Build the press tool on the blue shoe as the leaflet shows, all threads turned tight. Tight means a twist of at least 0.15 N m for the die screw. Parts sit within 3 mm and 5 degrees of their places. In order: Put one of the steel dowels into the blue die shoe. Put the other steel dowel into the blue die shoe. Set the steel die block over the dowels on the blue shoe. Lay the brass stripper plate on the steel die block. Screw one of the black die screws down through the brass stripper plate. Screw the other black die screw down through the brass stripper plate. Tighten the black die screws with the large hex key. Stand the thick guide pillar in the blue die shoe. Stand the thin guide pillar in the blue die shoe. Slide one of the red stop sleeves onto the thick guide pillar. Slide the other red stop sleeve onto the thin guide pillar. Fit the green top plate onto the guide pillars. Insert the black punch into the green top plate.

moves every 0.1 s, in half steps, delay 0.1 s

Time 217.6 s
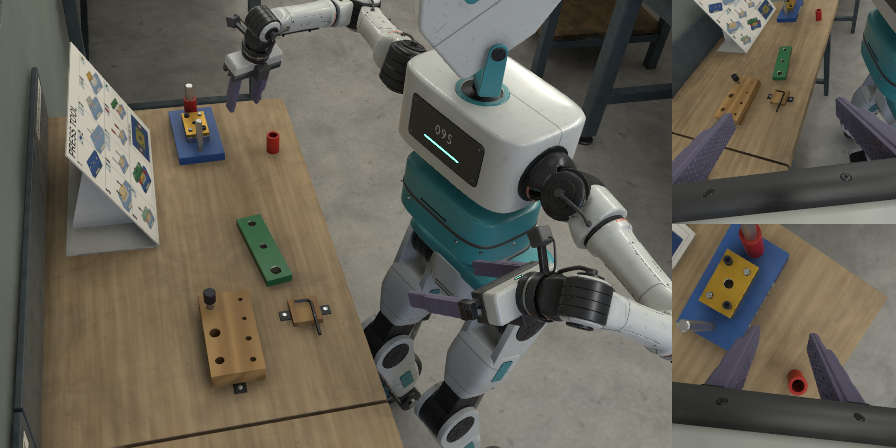C542 R463781657482595524581501559060e531731690 L556728467448557563580508559128e650732445

R570528465492524493500e519476507
R547526474494516496500
R526524486497508497500
R511518495
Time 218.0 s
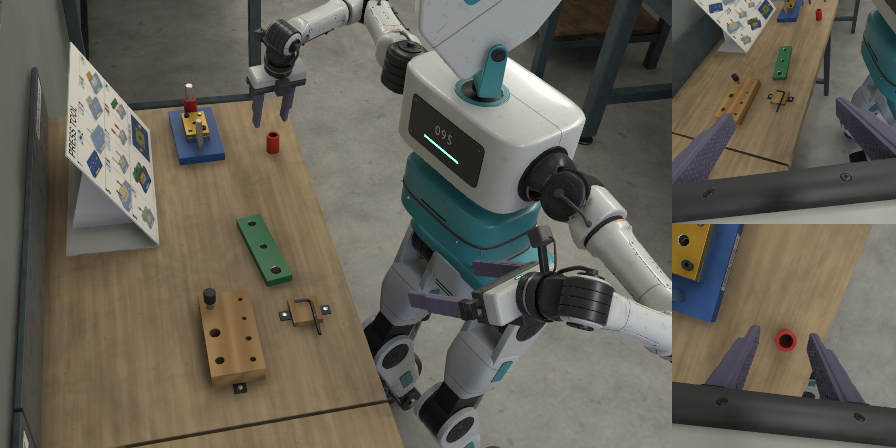C542 R479786649489597521590501543060e535727692 L556728467448557563580508559128e649732445

R504510498
hold
R500500500
hold
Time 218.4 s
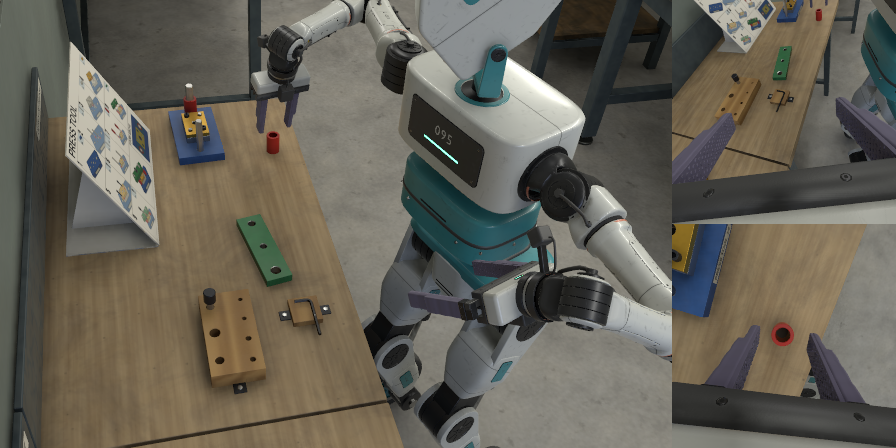C542 R480789649490597521591500542060e535726692 L556728467448557563580508559128e649732445

hold
R500506500
R498514501
R498522501
R498530501
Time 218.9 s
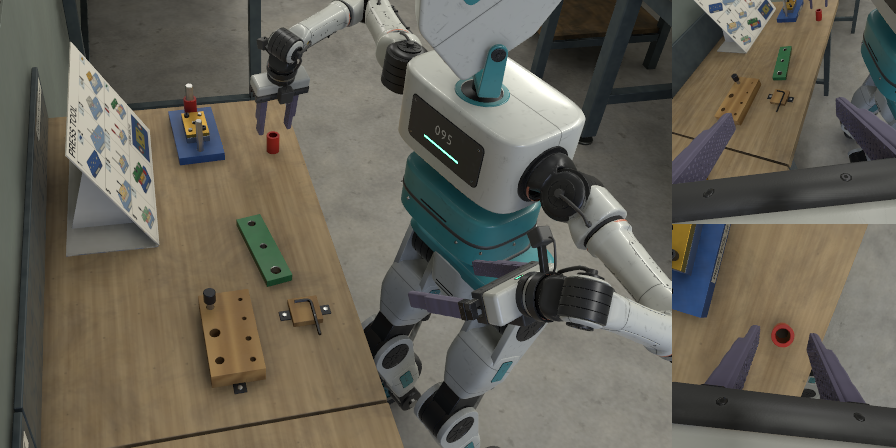C542 R480791649490597521591500542060e535726692 L556728467448557563580508559128e649732445

R498534501
R498532501
R500524500
R500516500
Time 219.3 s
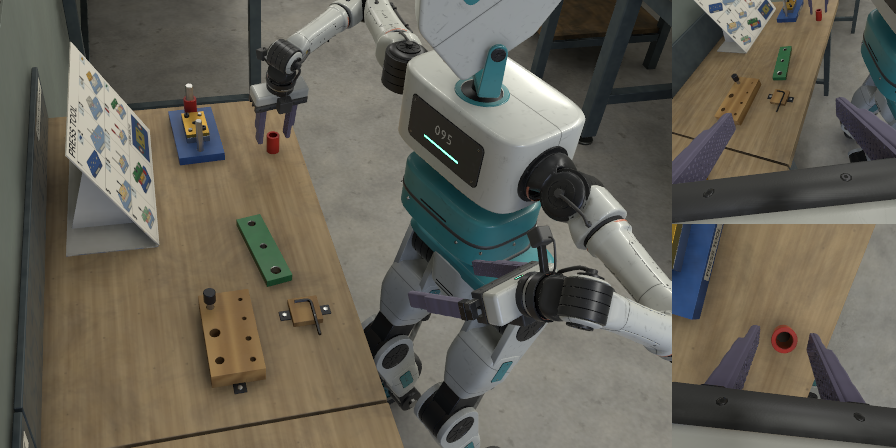C542 R480798649490597521591500542060e535725692 L556728467448557563580508559128e649732445

hold
R500502500
R500500500500500500460
R500500500500500500460
R500500500500500500460
hold
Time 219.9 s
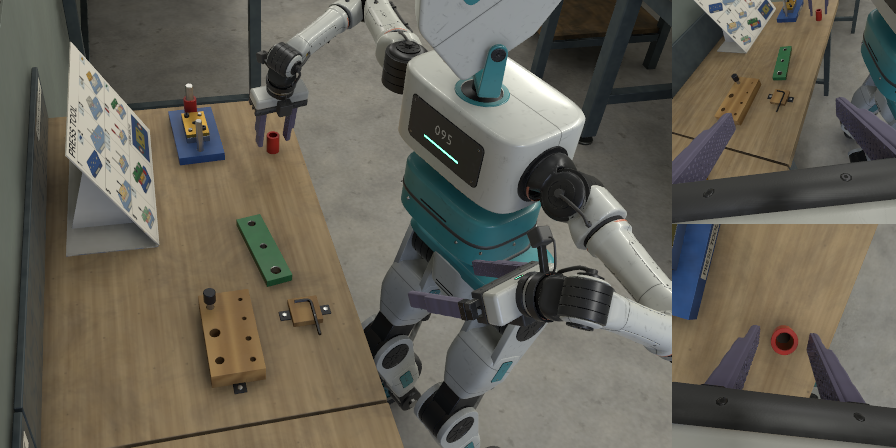C542 R480799649490597521591500542060e535725692 L556728467448557563580508559128e649732445

hold
R500500500500500500460
R500500500500500500490
R500500500500500500490
R500500500500500500490
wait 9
R500492500e503506501
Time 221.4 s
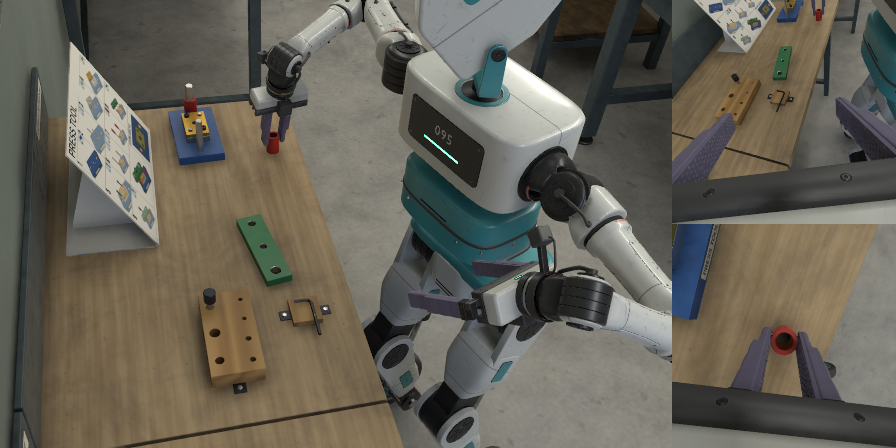C542 R480799649490597521591500542031e535725692 L556728467448557563580508559128e649732445

R497482499e503512501
R486468498500494500500e496508500
R473456495500486500500
R454446491500474500500
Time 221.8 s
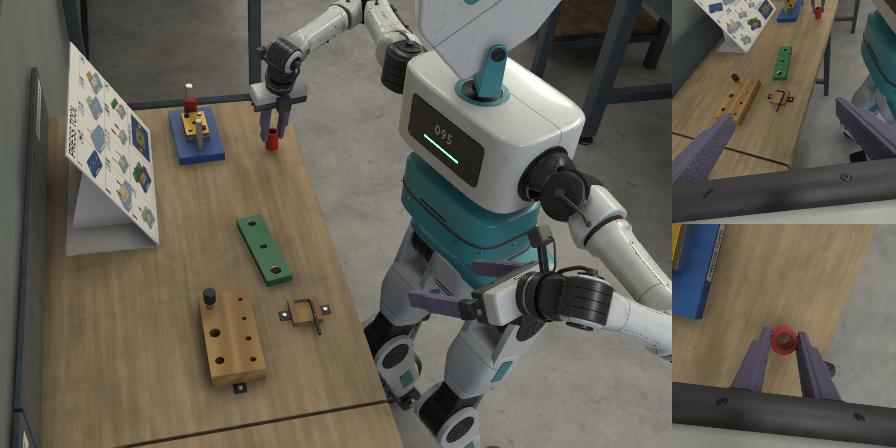C542 R478796649490597521590500544031e535726692 L556728467448557563580508559128e650732445

R436440486500466500500
R421440482500458500500
R412440481500454500500
R408440481501452502500
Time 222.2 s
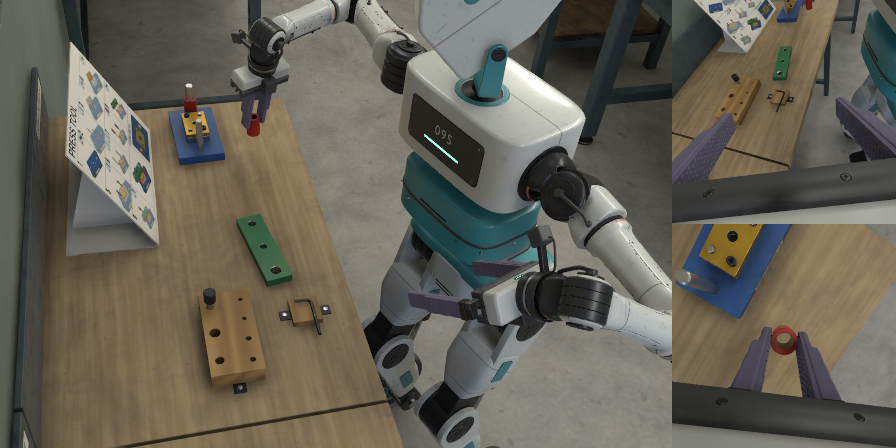C542 R465783646486597517576500565031e526725689 L556728467448557563580508559128e650732445

R409442480501450502500
R416450480501454502500
R425460482501458502500
R441476488501468502500
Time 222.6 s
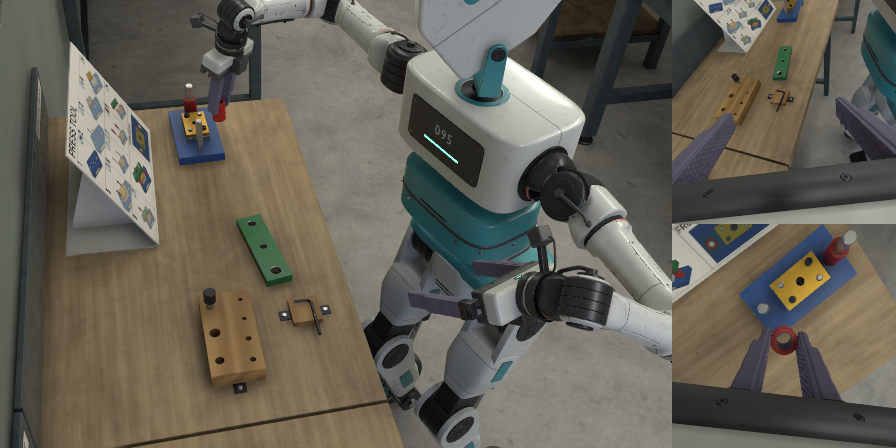C542 R446771642481598511549500587031e512723684 L556728467448557563580508559128e650732445

R459492493499478503500
R478504495499488503500
R492508497
R499506498500498500500
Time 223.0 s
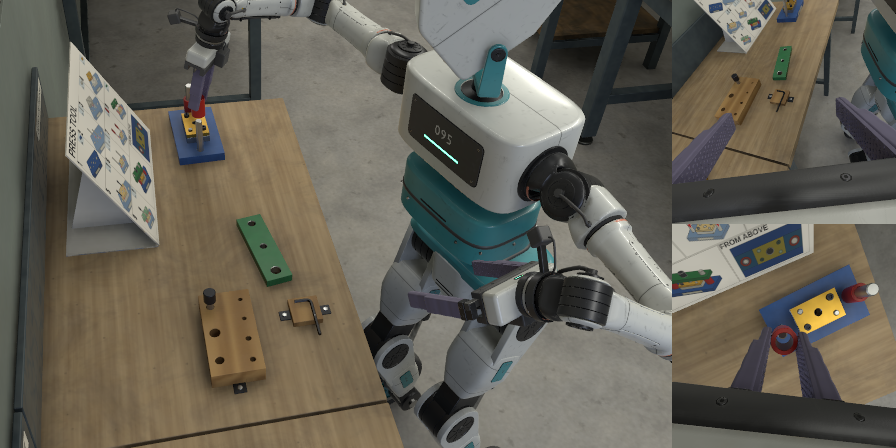C542 R436768639478597507532500595031e507722680 L556728467448557563580508559128e650732445

R500502500
hold
hold
R502502499
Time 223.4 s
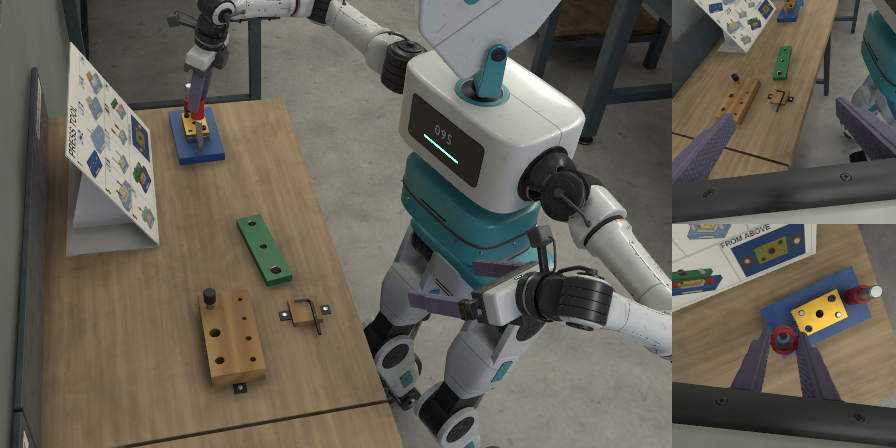C542 R436769639478597507531500595031e507722680 L556728467448557563580508559128e650732445

R502508499501500502500
R503514501
R503518501
R500530500
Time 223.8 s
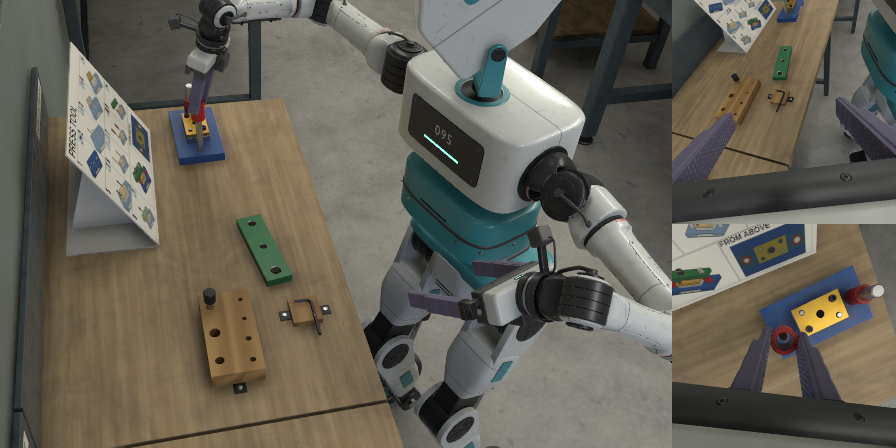C542 R436771639478597507531500595031e508722681 L556728467448557563580508559128e650732445

R500540500
R500548500
R500552500
R500554500
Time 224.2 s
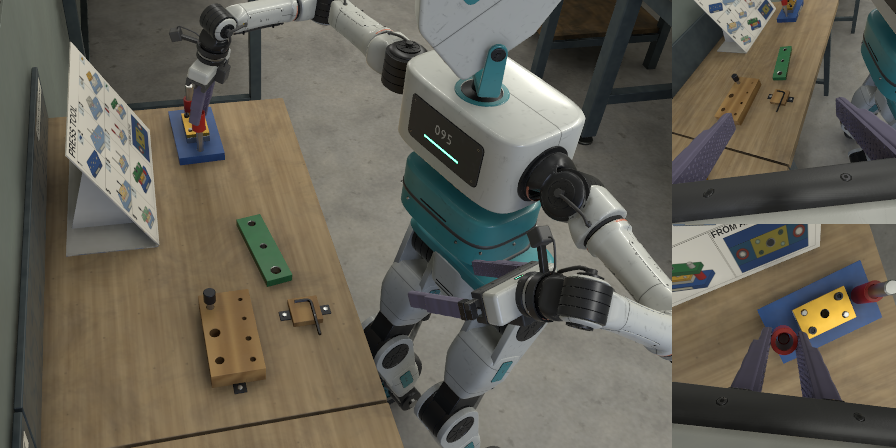C542 R436780639478597507531500595031e509723682 L556728467448557563580508559128e650732445

R502552499
R502542499
R500530500
R500518500
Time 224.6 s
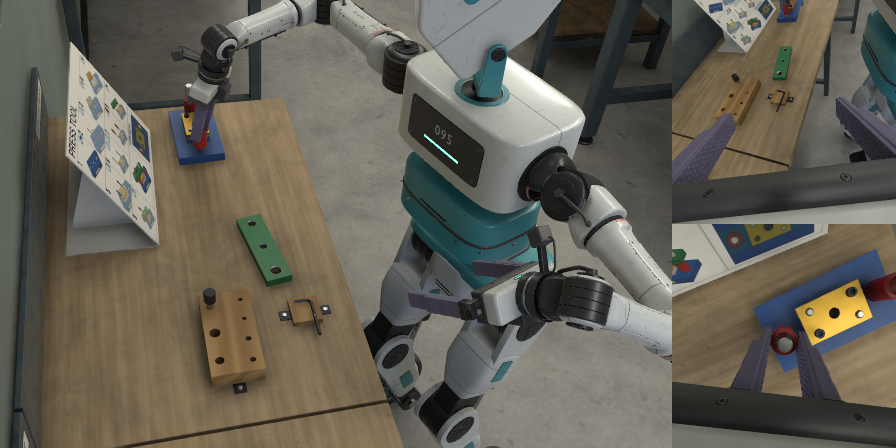C542 R436791639478597507531500595031e510723682 L556728467448557563580508559128e650732445

R500510500
hold
R500502500
hold
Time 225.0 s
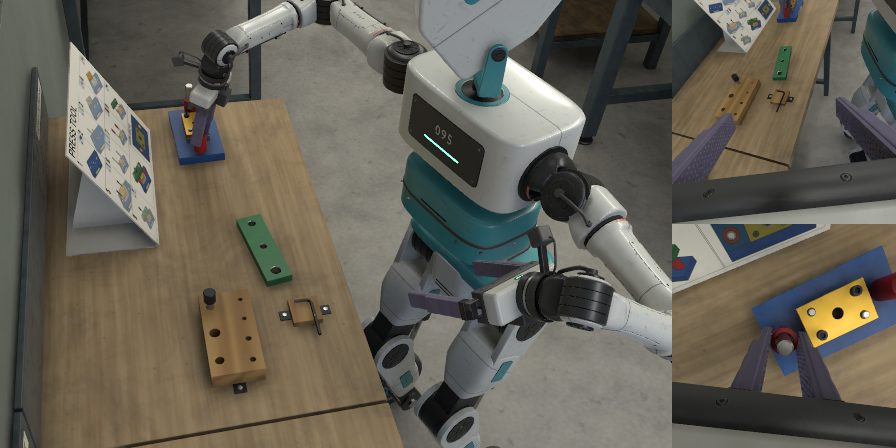C542 R436794639478597507531500595031e509723682 L556728467448557563580508559128e650732445

hold
R500502500500500500513
hold
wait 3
R500500500
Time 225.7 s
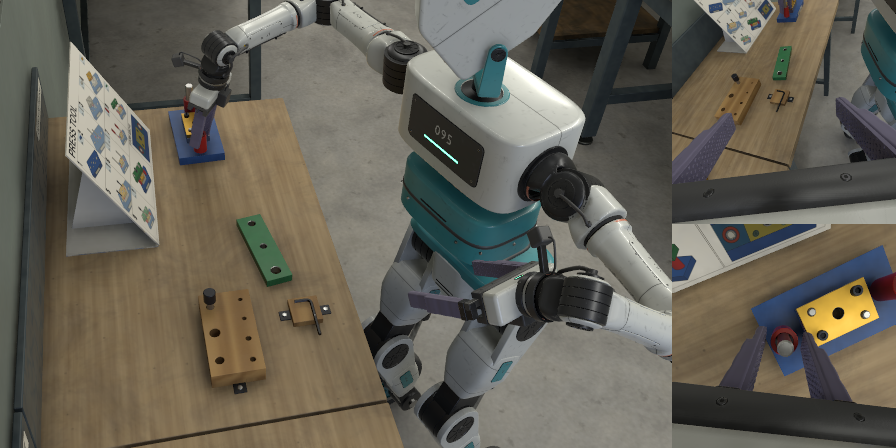C542 R436794639478597507531500595044e509723682 L556728467448557563580508559128e650732445

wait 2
R500492500
R500480500
R500464500
R500452500
R501442497
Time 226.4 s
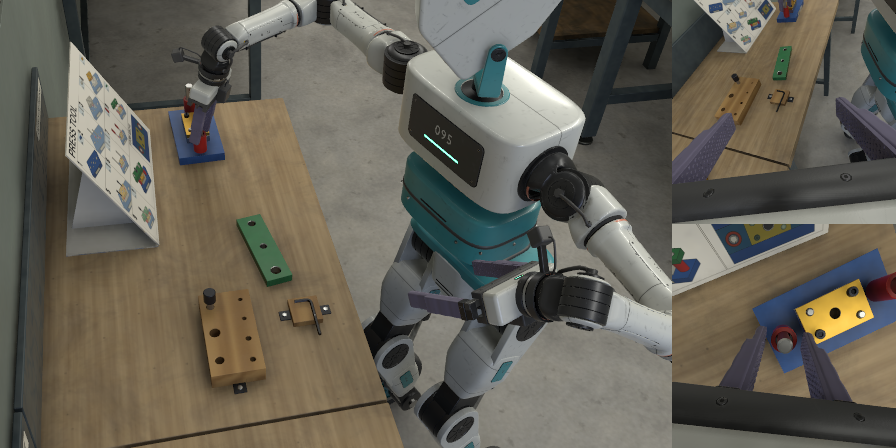C542 R436790639478597507531500595044e510723682 L556728467448557563580508559128e650732445

R503438492500494500503
R511450477501482497500
R519466460501470497507
R529486438499452498500
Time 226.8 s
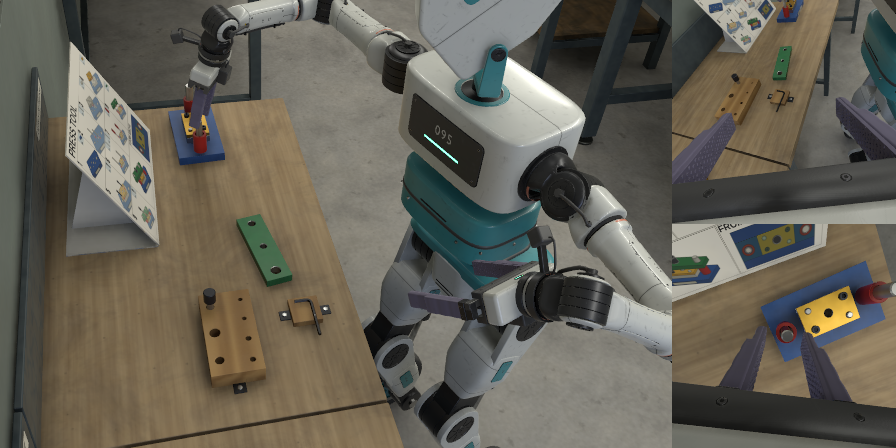C542 R437778637478597506525500597044e509722682 L556728467448557563580508559128e650732445

R538504421500438496506
R547516410500428496500
R549520402500424496505
R551522401500422496500
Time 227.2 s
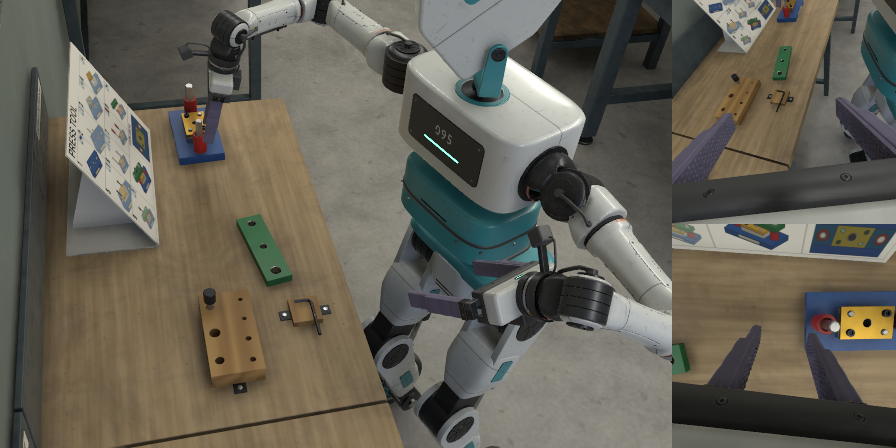C542 R445777621479598496481500598057e507722680 L556728467448557563580508559128e650732445

R552522403500422496506
R550522404501422497500
R552522403503422497505e452494458 Le499500498
R553522405503422497500e450490448
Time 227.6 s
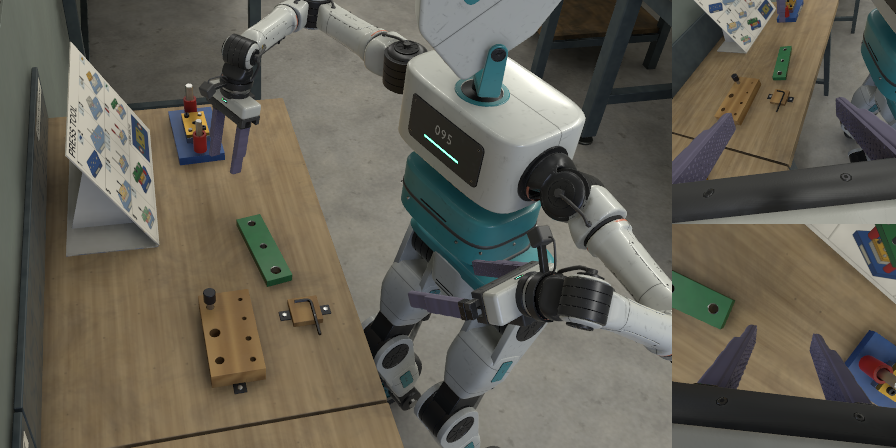C542 R457782599487598488429499570068e499723674 L556728467448557563580508559128e650732445

R549518407502422499506
R552522408504422498500
R552522408504424498504
R547524412502428499500
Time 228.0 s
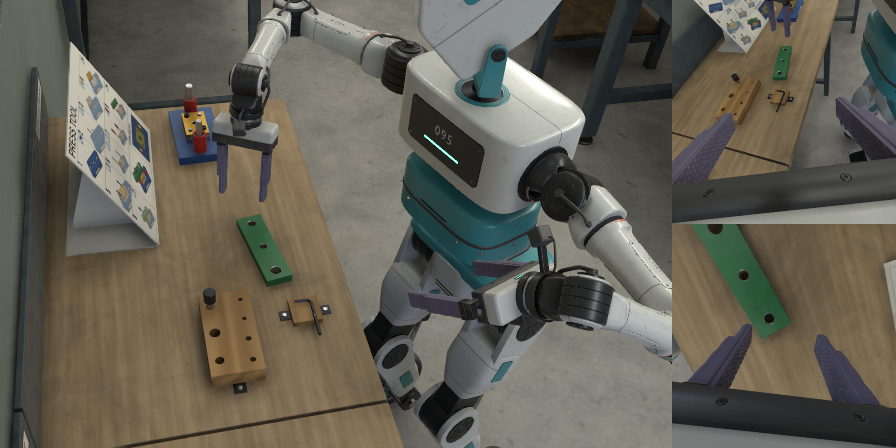C542 R468787579497599486402499518079e487721661 L556728467448557563580508559128e649732445

R543526421502434499500
R534530440502448499500e471504436
R523528459500464500500
R511522477498482501500
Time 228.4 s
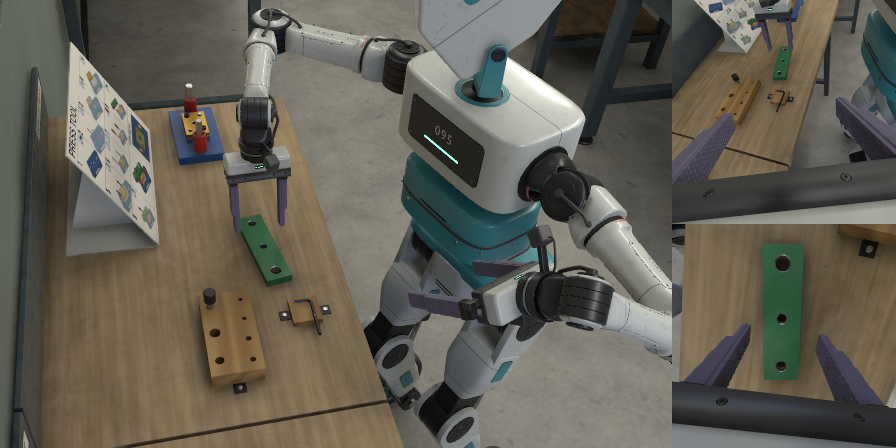C542 R478793562504599489405500469083e478723644 L556728467448557563580508559128e649732445

R505518491500494500503
hold
R500502500
hold
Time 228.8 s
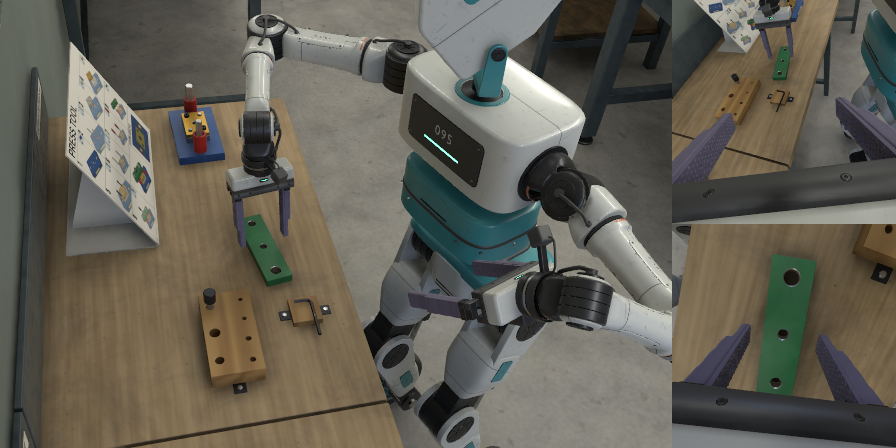C542 R479797558505599490408500461083e477724640 L556728467448557563580508559128e650732445

hold
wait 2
R500506500
R500512500
R500520500
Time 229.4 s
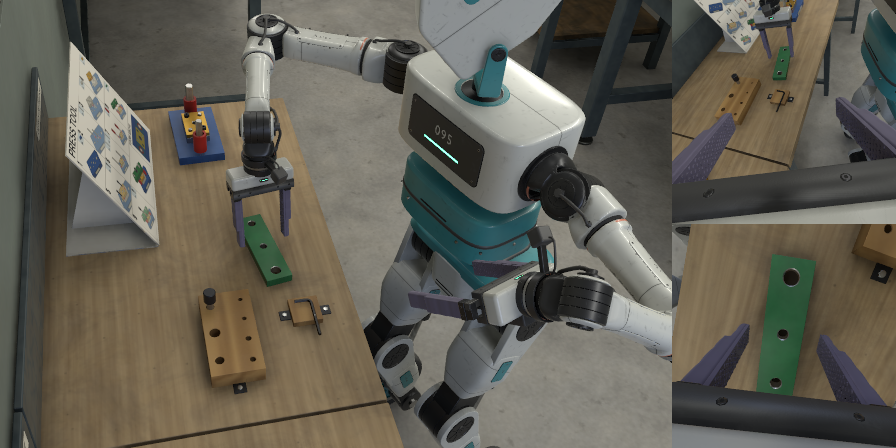C542 R479797559505599489408500461086e477724641 L556728467448557563580508559128e650732445

R500528500
R500532500
R500530500
R501522502
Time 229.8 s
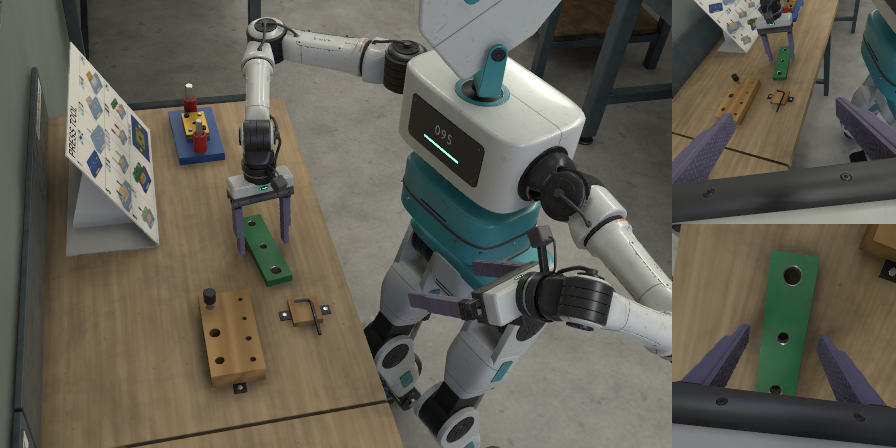C542 R479803558505599489408500461086e477726640 L556728467448557563580508559128e650732445

R500514500
R500508500
hold
hold
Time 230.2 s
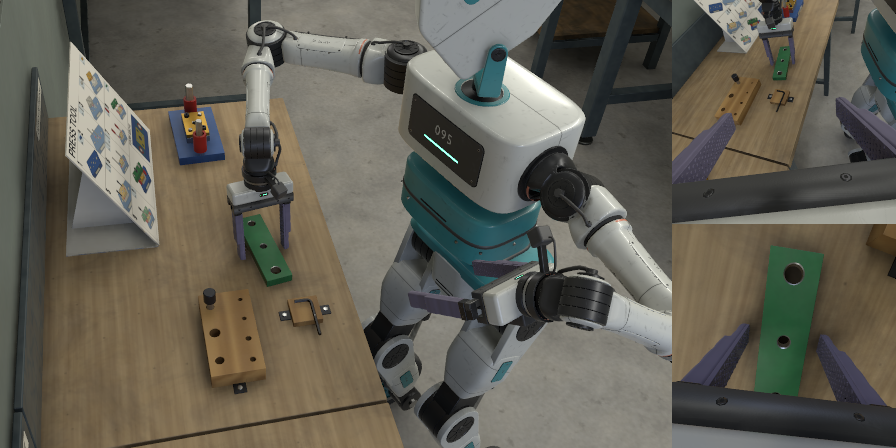C542 R479806559505599489408500461086e477728640 L556728467448557563580508559128e650732445

R500498500500500500460
R500498500500500500460
R500500500500500500460
R500500500500500500460
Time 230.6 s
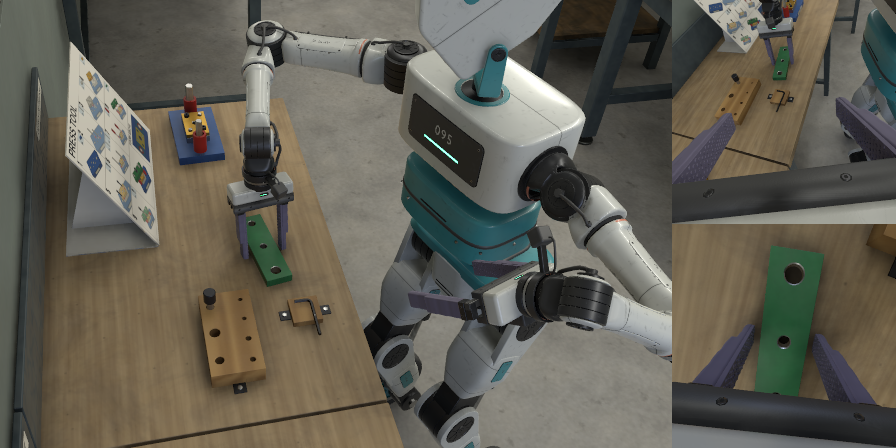C542 R479806559505599489408500461063e477728640 L556728467448557563580508559128e650732445

R500500500500500500460
R500500500500500500490
R500500500500500500490
R500500500500500500490
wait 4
R500492500
R499482503
R497468508500506500500
R492454510498514501500
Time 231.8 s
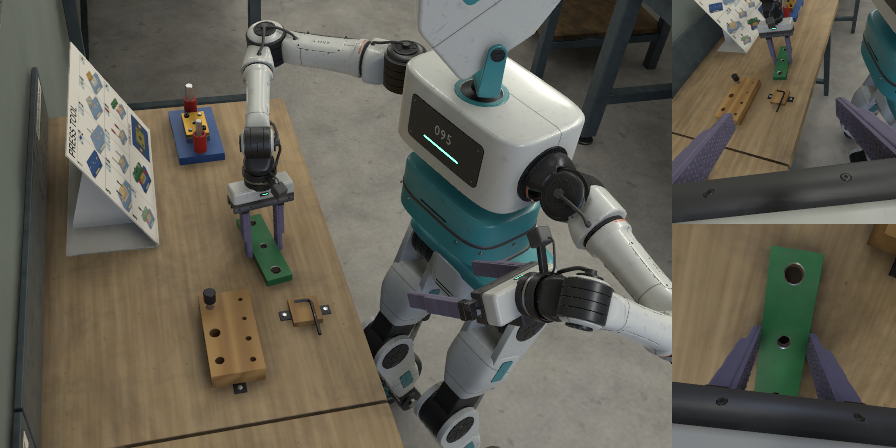C542 R479806559505599490408501461056e477728641 L555728466448557563580507559128e650732445

R488442521498524501500
R482448533498532501500
R478460539498538501500
R478470543500540500500
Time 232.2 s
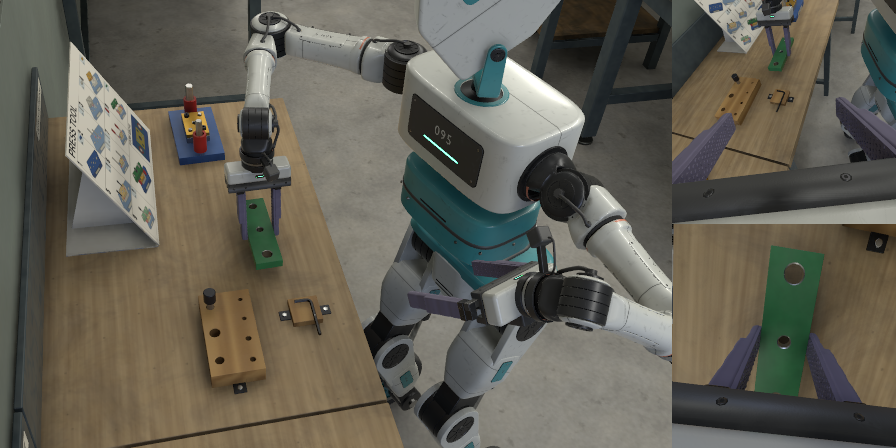C542 R476797564503599488403500478056e479725647 L555728467448557563580508559128e649732445

R477472541500542500500
R478472543500542500500
R479472545501542502500
R478470543501542502500
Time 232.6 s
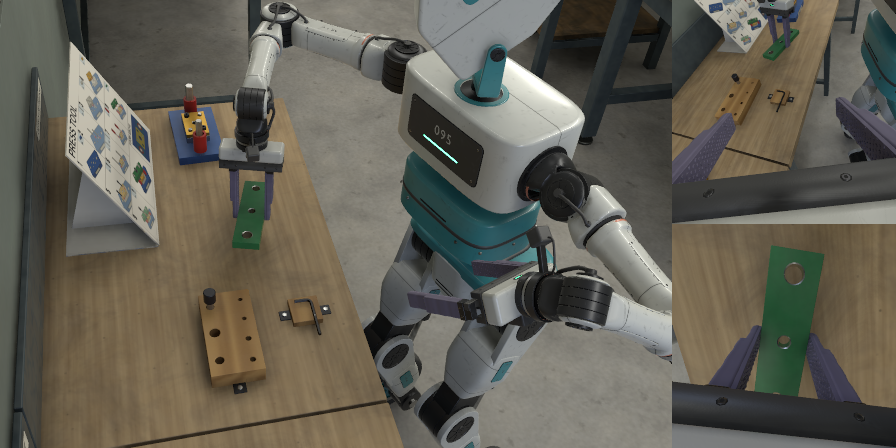C542 R472793573499599488400500510056e484723656 L555728467448557563580508559128e650732445

R478470543500542500500
R479472545500540500500
R479472545500540500500
R479470545500542500500
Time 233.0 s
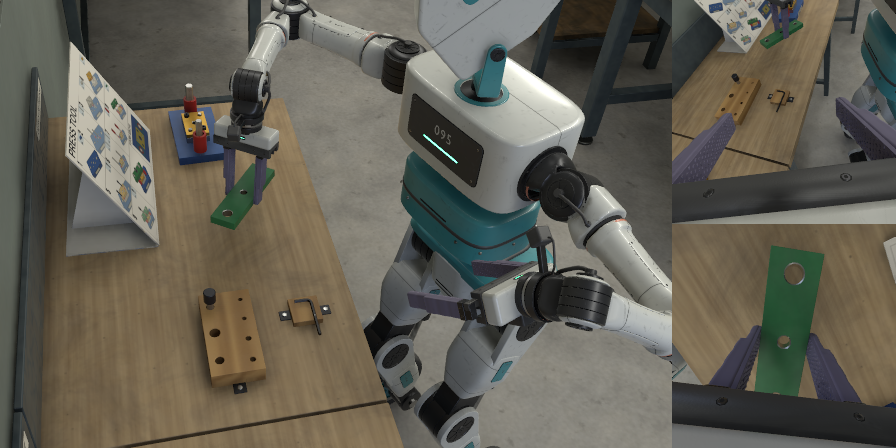C542 R467788583495599489409500541056e489722663 L555728467448557563580508559128e649732445

R478470543500542500500
R479472545500542500500
R479472545501542502500
R479470545501542502500
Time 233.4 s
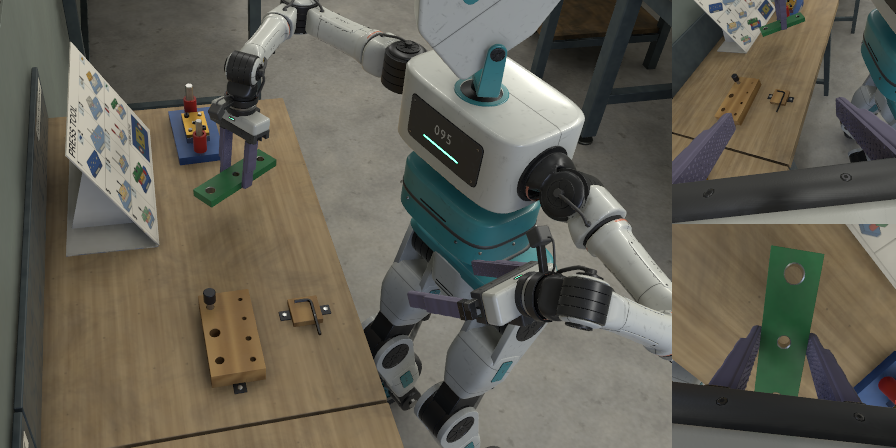C542 R461784593492599491427501568056e494722669 L555728467448557563580508559128e650732445

R480470542500540500500
R479472545500540500500
R479474545500542500500
R481474544501542502500
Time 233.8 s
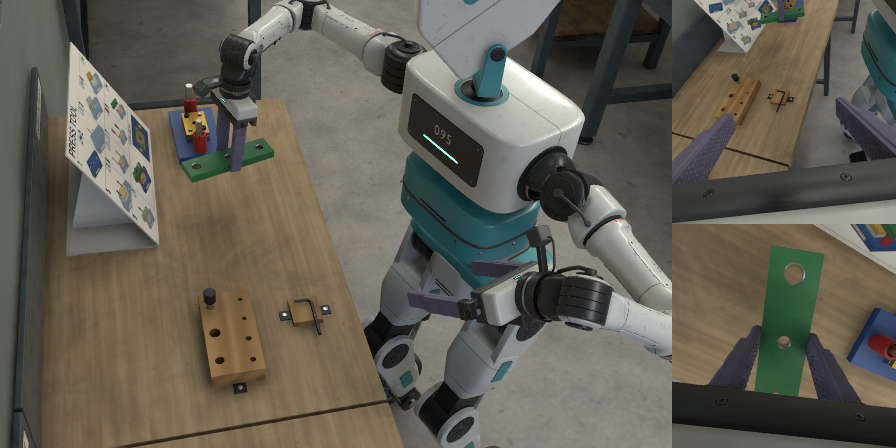C542 R457779603490599494452500588056e498722673 L555728467448557563580508559128e650732445

R481476544501542502500
R479478545500542500500
R479480545500540500500
R481482544501540502500
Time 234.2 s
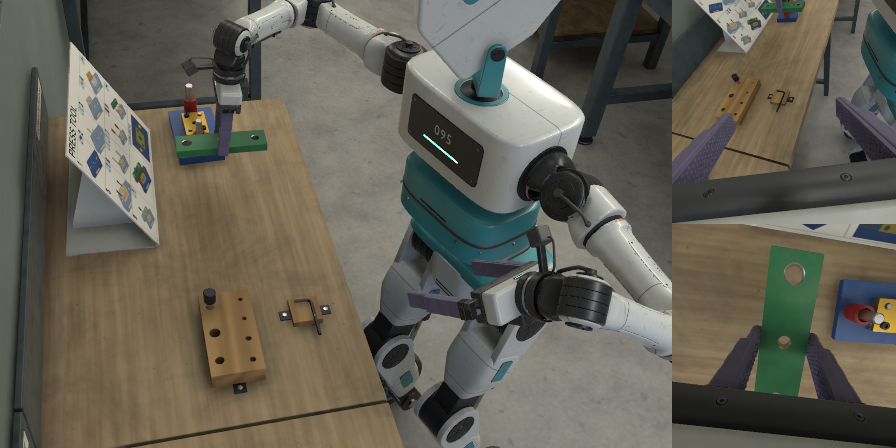C542 R452776613489599498484500599056e501722676 L555728467448557563580508559128e650732445

R481482544501542502500
R481480544500542500500
R481480544500542500500
R481482544501540502500
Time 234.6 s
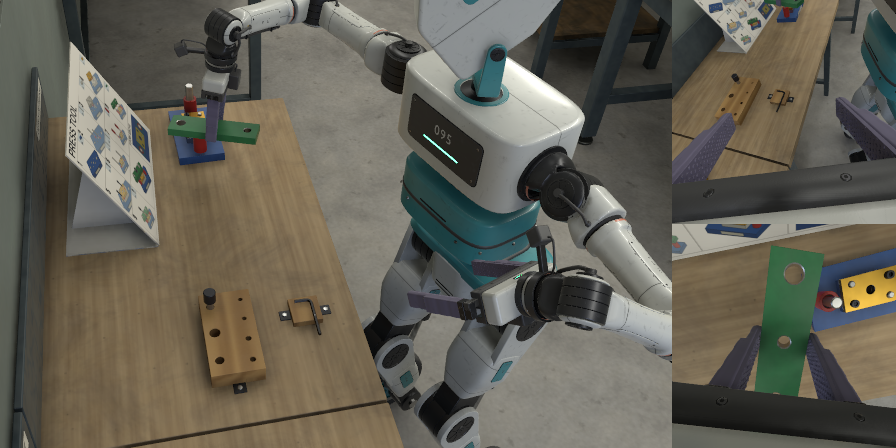C542 R447774623489599502516500599056e503722677 L555728467448557563580508559128e650732445

R483482543501540502500
R483480543501542502500
R481480544501542502500
R481480544500542500500
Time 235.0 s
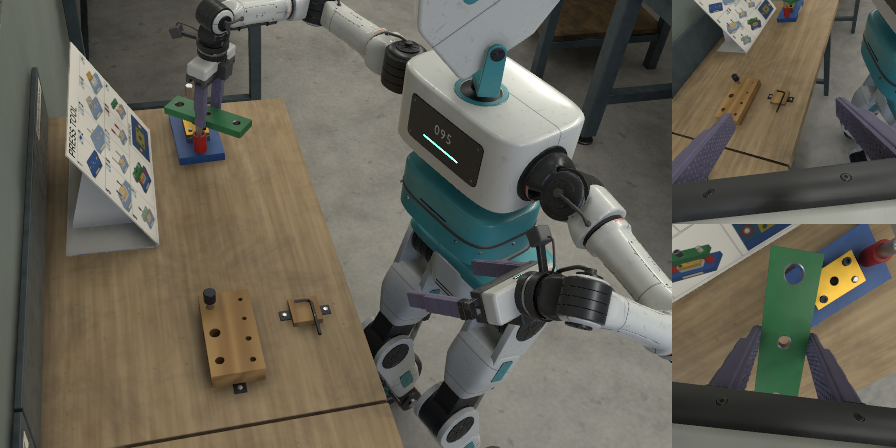C542 R442772633490599505546500589056e504722678 L555728467448557563580508559128e650732445

R481480544500542500500
R483480543501540502500
R483482543501540502500
R483480543501542502500
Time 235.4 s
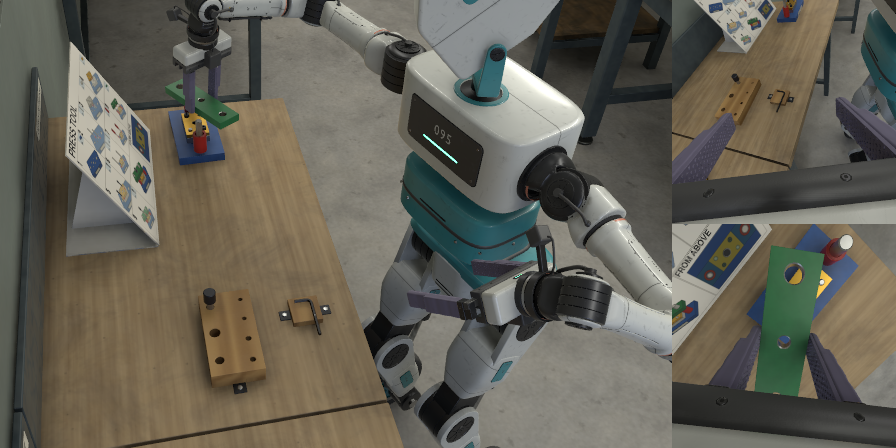C542 R438770643492599508572500569056e504722678 L555728467448557563580508559128e650732445

R482480542501542502500
R483484539501540502500
R486494535500534500500
R487504530502528499500
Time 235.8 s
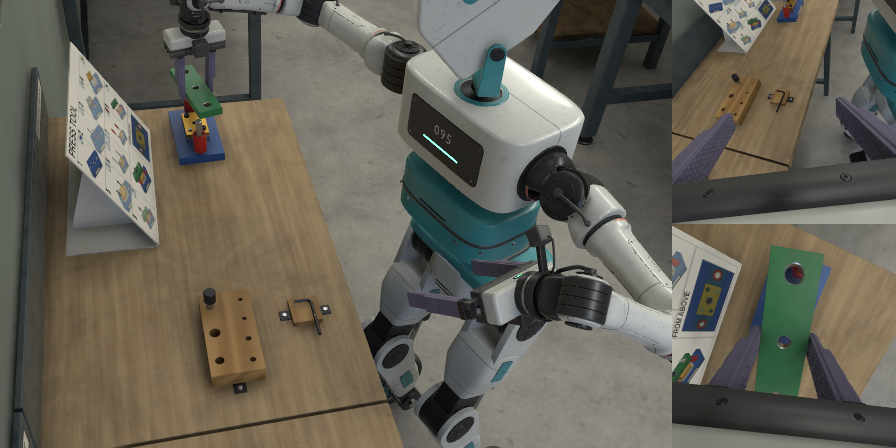C542 R433769653495599510591500542056e503722677 L555728467448557563580508559128e650732445

R492514521503518501500
R498520510501510502500
R502516504
R502510499500502500500
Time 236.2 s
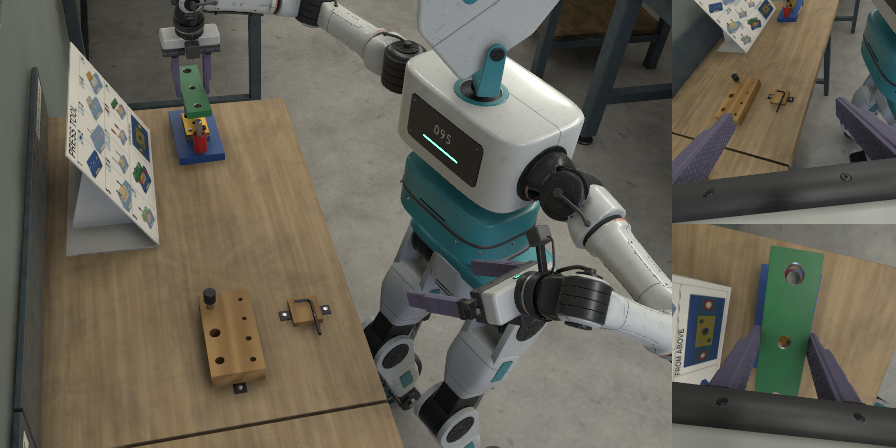C542 R431774658497599511596500528056e502722677 L555728467448557563580508559128e650732445

hold
hold
hold
hold
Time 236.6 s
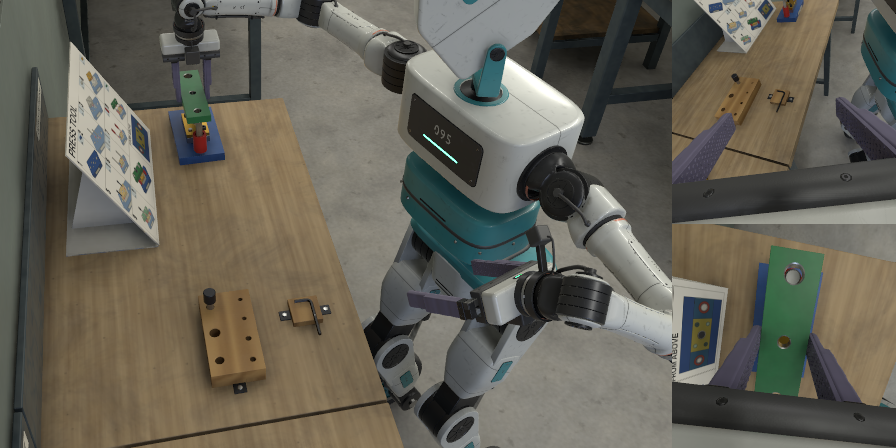C542 R431777658497599511596500527056e503722677 L555728467448557563580508559128e650732445

R502490499
hold
R504492498
R504496498
R503500497
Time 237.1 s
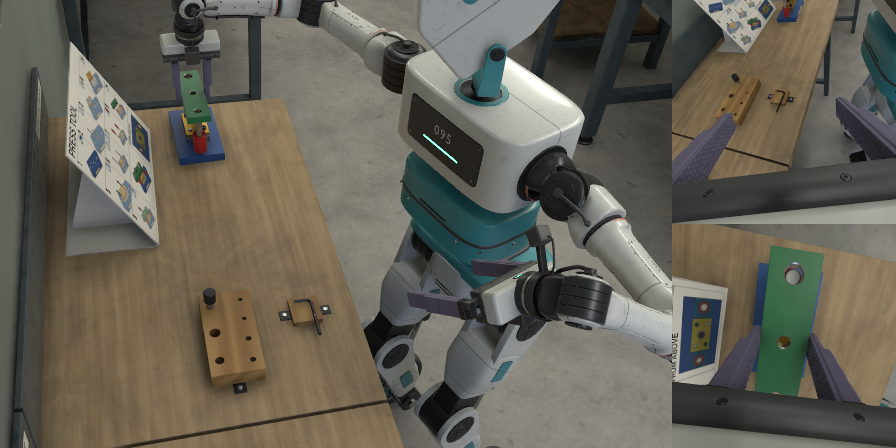C542 R431777658497599511596500527056e503722677 L555728467448557563580508559128e650732445

R501500497
R502500499
R502500499
R504500498
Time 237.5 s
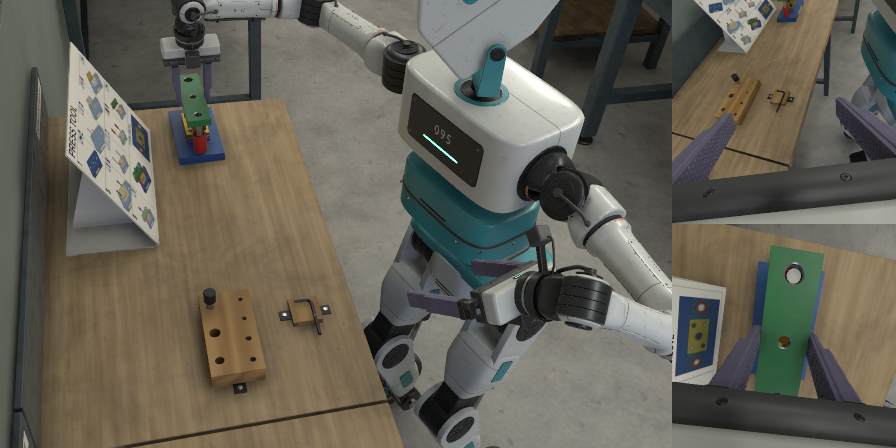C542 R431780658497599511596500527056e503722677 L555728467448557563580508559128e650732445

R501500497
R502500499
R502500499
R504498498
